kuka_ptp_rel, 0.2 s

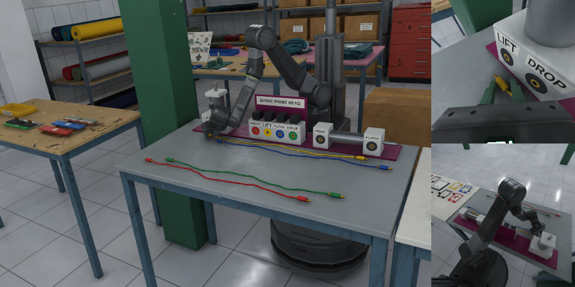R joints 28 51 94 -58 59 -40, 403 -406 15, -42 -61 -67, -82 57 0, 31. Torso joints 424. Base. Camera 1736 579 684, -75 -53 -40, -54 83 -11

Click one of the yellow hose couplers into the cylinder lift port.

PTP_REL {A1 0.01, A2 -0.02, A3 0.01, A4 0.01, A5 0.00, A6 -0.05}
GRIP(0.4)
